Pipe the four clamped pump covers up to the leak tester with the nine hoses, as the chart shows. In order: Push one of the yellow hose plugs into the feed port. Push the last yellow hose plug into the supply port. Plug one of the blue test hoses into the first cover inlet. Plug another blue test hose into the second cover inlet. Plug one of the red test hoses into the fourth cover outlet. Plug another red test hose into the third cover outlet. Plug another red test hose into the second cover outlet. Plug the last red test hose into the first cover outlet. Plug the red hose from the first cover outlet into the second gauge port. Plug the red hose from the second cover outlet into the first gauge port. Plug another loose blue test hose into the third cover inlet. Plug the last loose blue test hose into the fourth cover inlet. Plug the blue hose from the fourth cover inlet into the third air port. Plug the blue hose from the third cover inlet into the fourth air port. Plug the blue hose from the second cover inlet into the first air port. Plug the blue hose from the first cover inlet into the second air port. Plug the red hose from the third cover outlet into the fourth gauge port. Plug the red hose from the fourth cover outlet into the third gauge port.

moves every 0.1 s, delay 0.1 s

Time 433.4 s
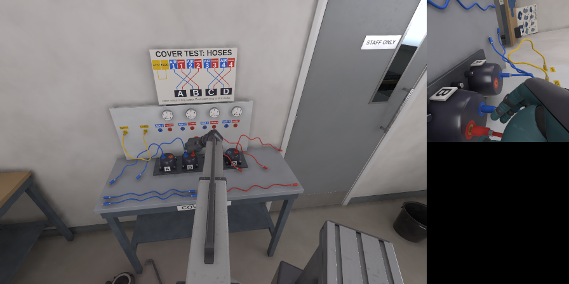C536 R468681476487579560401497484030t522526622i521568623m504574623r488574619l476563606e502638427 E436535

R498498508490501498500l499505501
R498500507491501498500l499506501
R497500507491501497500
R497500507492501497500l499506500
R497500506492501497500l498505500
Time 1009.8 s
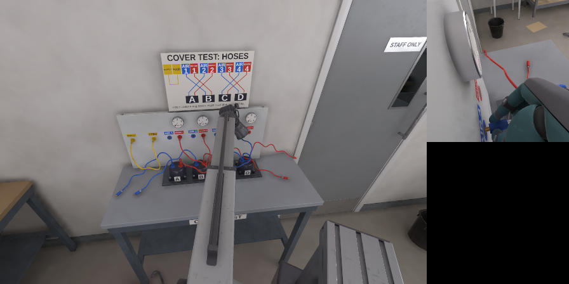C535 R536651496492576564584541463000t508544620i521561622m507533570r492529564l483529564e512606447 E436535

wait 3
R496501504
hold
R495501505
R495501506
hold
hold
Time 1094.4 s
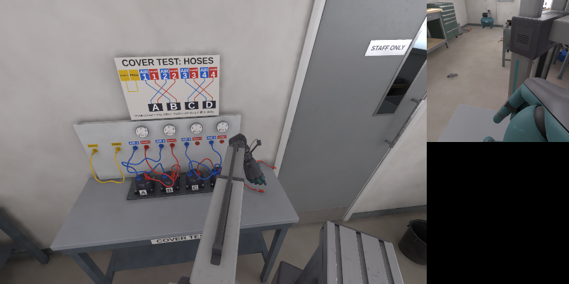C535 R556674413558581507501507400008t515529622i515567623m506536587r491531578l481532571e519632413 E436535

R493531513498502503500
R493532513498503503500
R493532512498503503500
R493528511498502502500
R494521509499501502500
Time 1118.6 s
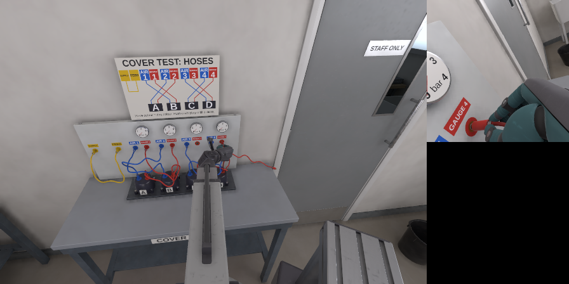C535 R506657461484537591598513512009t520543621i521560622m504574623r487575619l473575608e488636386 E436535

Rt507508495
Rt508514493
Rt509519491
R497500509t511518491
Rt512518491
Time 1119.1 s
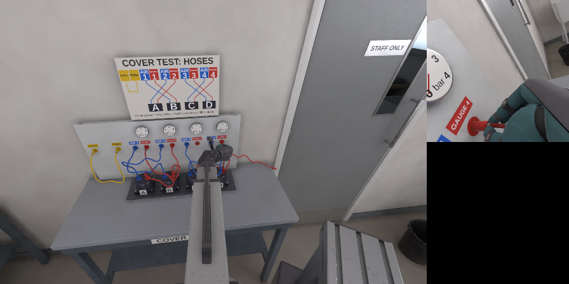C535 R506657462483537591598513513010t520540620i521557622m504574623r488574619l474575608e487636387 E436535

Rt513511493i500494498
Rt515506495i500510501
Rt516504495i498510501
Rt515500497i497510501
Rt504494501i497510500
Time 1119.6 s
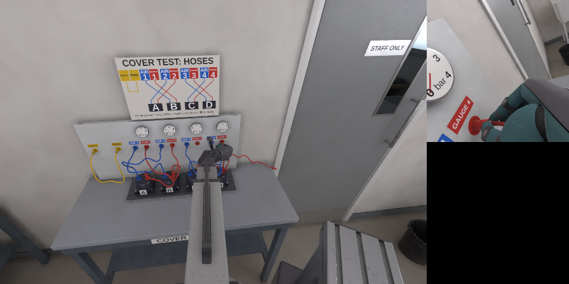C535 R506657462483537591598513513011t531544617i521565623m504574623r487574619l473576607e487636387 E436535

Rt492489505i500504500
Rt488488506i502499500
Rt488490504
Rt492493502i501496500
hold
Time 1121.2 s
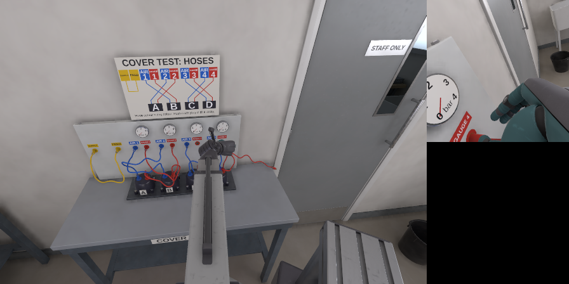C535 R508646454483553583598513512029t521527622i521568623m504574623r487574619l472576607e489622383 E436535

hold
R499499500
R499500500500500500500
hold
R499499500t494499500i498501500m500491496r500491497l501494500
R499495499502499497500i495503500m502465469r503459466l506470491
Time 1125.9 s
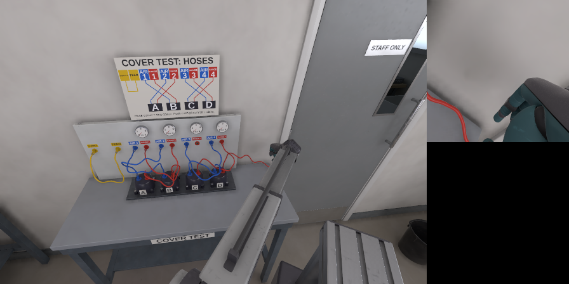C535 R582685471498599517490483598012t515526622i515569623m506536587r491531579l482532571e576637413 E436535

hold
hold
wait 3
R499498499
hold
hold
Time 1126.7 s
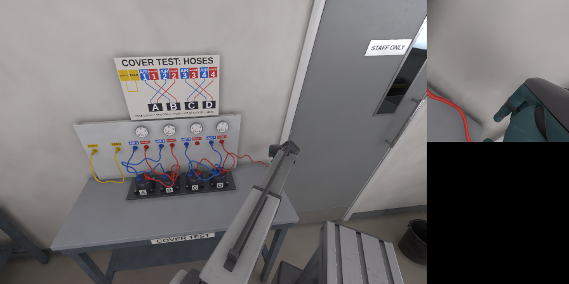C535 R582687471498598517490483598012t515526622i515569623m506536587r491531579l482532571e576640414 E436535

hold
R498505500
R498512501
R499516501
R499515501
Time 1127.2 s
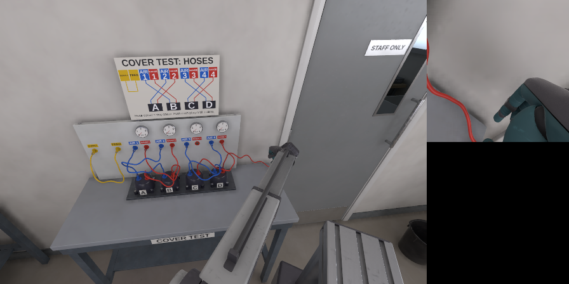C535 R582691471498599517490483598012t515526622i515569623m506536587r491531579l482532571e576642414 E436535

R498515501
R498516501
R498515501
R499515501
R499515501
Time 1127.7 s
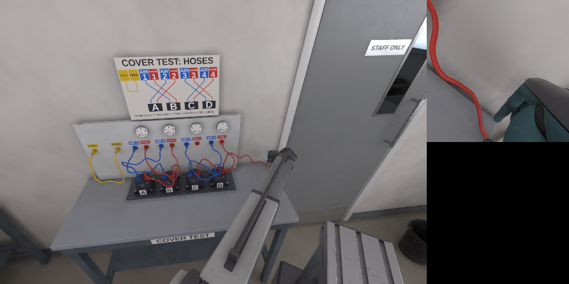C535 R582698472498598517490483598012t515526622i515569623m506536587r491531579l482532571e576650415 E436535

R499513500
R498507500
hold
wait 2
R499499500t500504500i501495500
R499500501t500505500i501494499
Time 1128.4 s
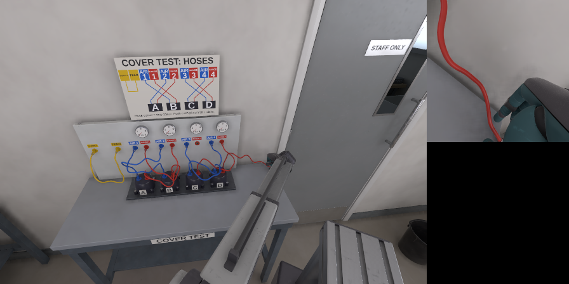C535 R581704472498598517490483598012t515526622i515569623m506536587r491531579l482532571e576654416 E436535

R499501502t500505500i501494499
R498501502t500505500
Rt500504500i500501500
Rt500504500i500503501
R499499499t499504500i499503501
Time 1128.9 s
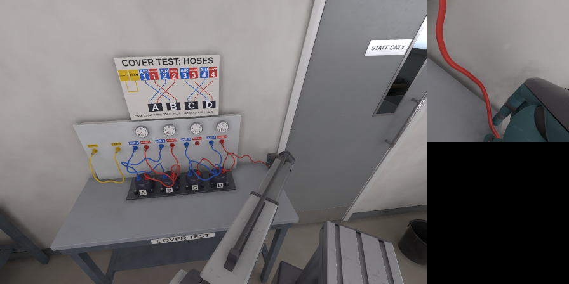C535 R581705473498598517490483598002t515532622i516562622m506536587r491531579l482532571e576655416 E436535

Rt500504500
Rt500504500i500498500
Rt500504500i500496499
Rt500504500i501495499
Rt500504500
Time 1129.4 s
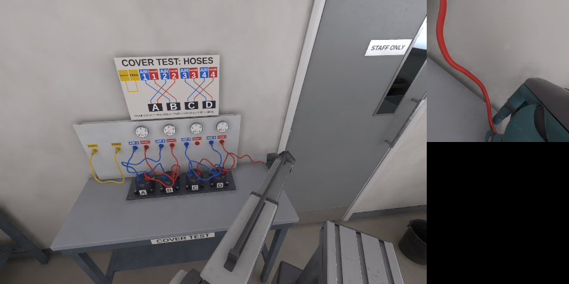C535 R581705473498598517490483598000t515538622i516563622m506536587r491531579l482532571e576655416 E436535

Rt500504500i500502501
Rt499505500i499504501
Rt499506499
Rt500507499i500498500
Ri501496499
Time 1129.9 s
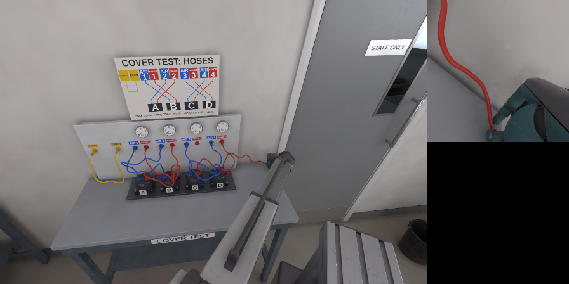C535 R581705473498598517490483598000t515540623i516564622m506537587r491531579l482532571e576655416 E436535

Rt500507499i501495499
hold
Ri499503500
Ri499503501
hold
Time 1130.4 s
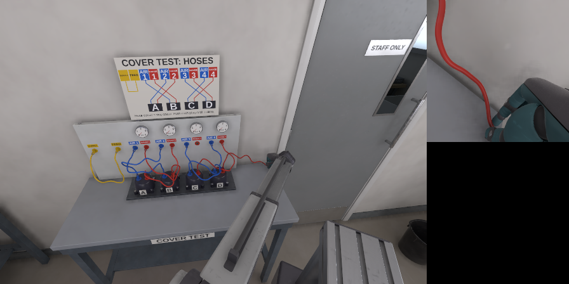C535 R581705473498598517490483598000t516542624i516561622m506538588r491531579l482532571e576655416 E436535

Ri500502501
Rt498505498i500499500
Ri501496499
R498496499
R498492498
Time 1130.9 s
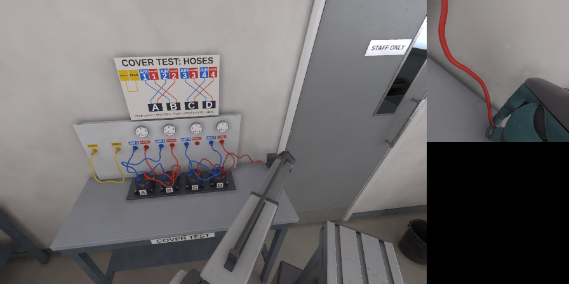C535 R581705473498598517490483598000t517543624i516563622m506538588r491531579l482532571e576655416 E436535

R497488496i499502500
R497486495i499503501
R497485496
R497486497
R497491497t498502499i500498500
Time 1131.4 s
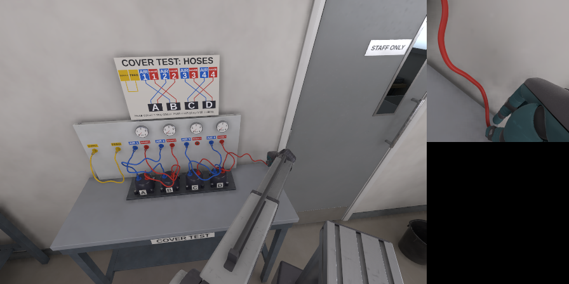C535 R581699472498598517490483598000t517544623i515565623m506538588r491531579l482532571e575650415 E436535

Ri501496499
Ri501495499
R499499500t498502499i500498500
Ri499503501
Ri499503501
Rt498498499i500497500
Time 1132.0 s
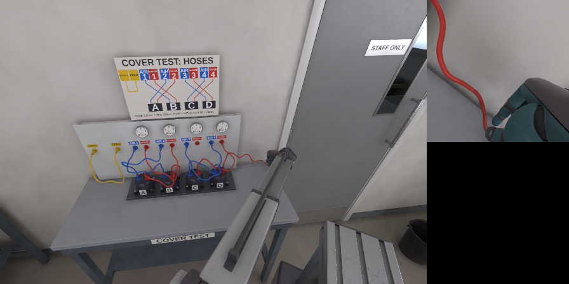C535 R580697471498598517490483598000t517543623i516561622m506537587r491531579l482532571e575649414 E436535

R499500500t498491499i500498500
R499502501t499488499i500502500
R499503501t499490499
R499503501
R500504501
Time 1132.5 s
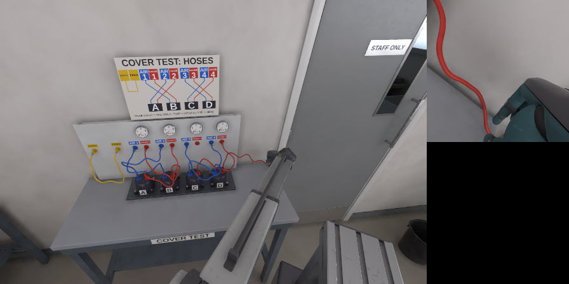C535 R580698471498598517490483598003t515532622i516564622m506536587r491531579l482532571e575649414 E436535

R500505501
R500507501
R500509502
R501509503
R501508503
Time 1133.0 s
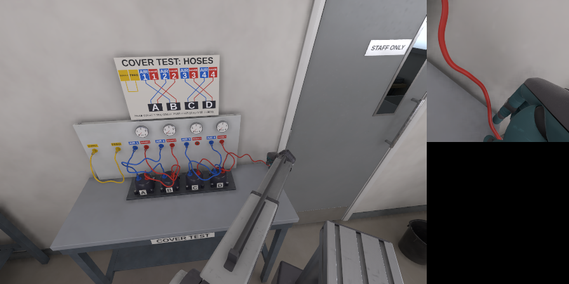C535 R581703472498599517490483598005t515530622i516565623m506536587r491531579l482532571e575653415 E436535

R500506502
hold
hold
hold
Rt500502500i500498499
Rt500505500i501495499
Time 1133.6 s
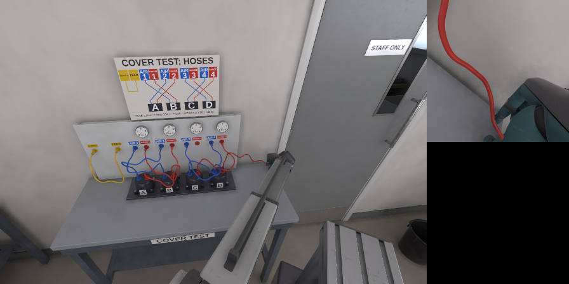C535 R581705473498598517490483598005t515530622i516565623m506536587r491531579l482532571e576655416 E436535

Ri500497499
Rt500504500i500502500
Rt499504500i499504501
Ri499504501
Rt500504500
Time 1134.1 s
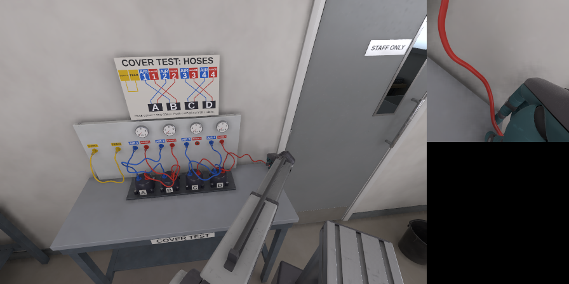C535 R581705473498598517490483598000t515536622i515565622m506536587r491531579l482532571e576655416 E436535

Rt500504500i500498500
Rt500504500i500496499
Rt500504500i501495499
Rt500504500i500497500
Rt500504500i500502501
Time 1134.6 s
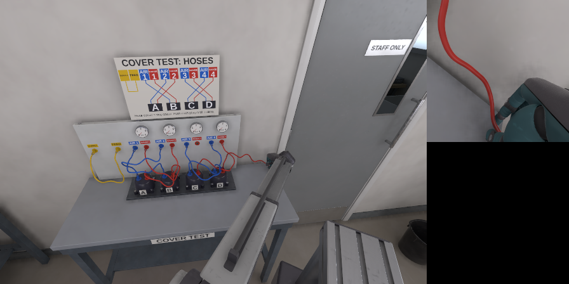C535 R581705473498598517490483598000t515540622i516561622m506537587r491531579l482532571e576655416 E436535

hold
Ri500499500
Ri501496499
hold
Ri501497500
Ri499504501
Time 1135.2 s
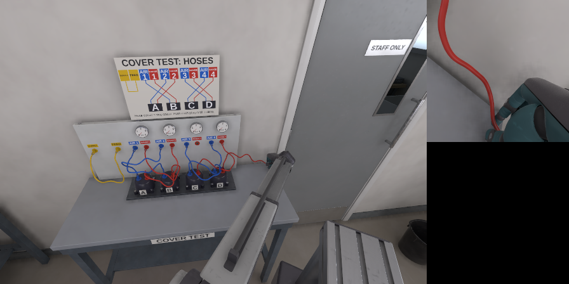C535 R581705473498598517490483598000t515540623i517559622m506537587r491531579l482532571e576655416 E436535

Rt500507499
Ri499501500
Ri500496499
Rt499507498
Ri500501500
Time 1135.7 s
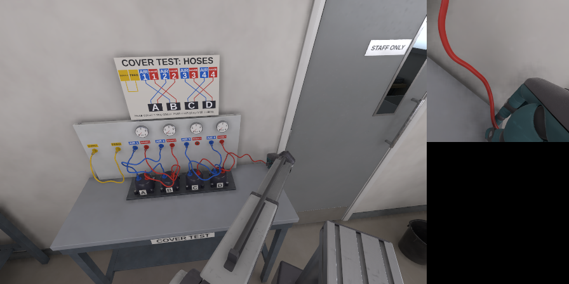C535 R581705473498598517490483598000t516542624i516560622m506538588r491531579l482532571e576655416 E436535

Ri500504501
Ri499504501
hold
Ri500499500
Ri501496499
Rt499503498i501495499
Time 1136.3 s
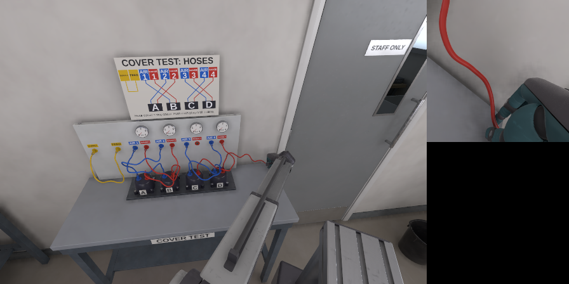C535 R581705473498598517490483598000t516542624i516563622m506538588r491531579l482532571e576655416 E436535

hold
Ri499504501
Rt499502499
Rt499501499i499503501
Ri500498500
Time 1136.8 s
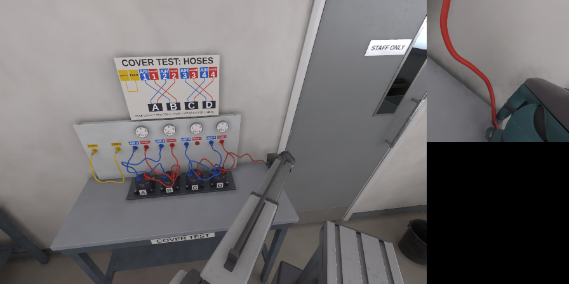C535 R581705473498598517490483598000t516542623i516562622m506537587r491531579l482532571e576655416 E436535

Ri501496499
R498497498t499501499i501495499
R497492495
R495487493t499500500i499504501
R494483491
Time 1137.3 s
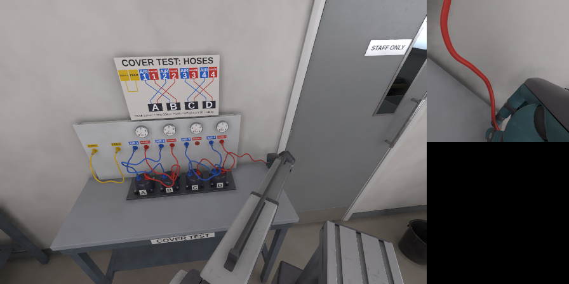C535 R581704472498598517490483598000t516541622i517559621m506537587r491531579l482532571e576654416 E436535

R493481491i500502500
R494482491t499501499i500496499
R495485492i500497499
R497492495i499503500
Rt499500500i499505501
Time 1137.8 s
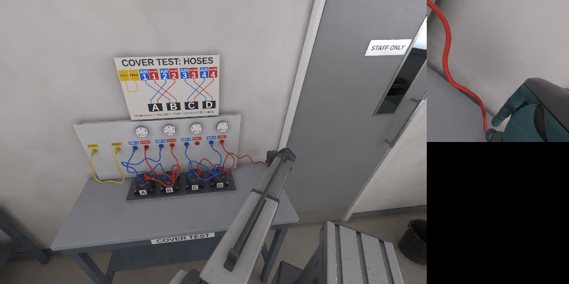C535 R579696468499598517490483598000t516540622i516559621m506537587r491531579l482532571e573647411 E436535

Ri499505501
Ri499503501
Ri500499500
Ri500499500
Ri500497500
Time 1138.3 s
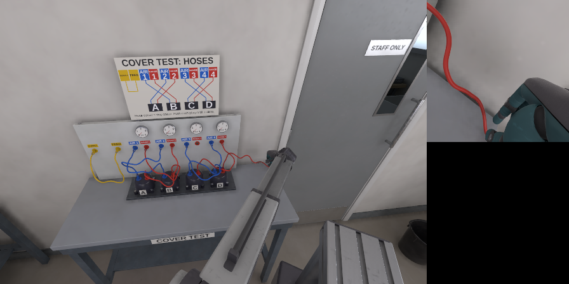C535 R578695468498599517490483598000t516539622i515565623m506537587r491531579l482532571e573647411 E436535

Ri501496499
Ri501495499
hold
Ri499504501
hold
Ri499503501
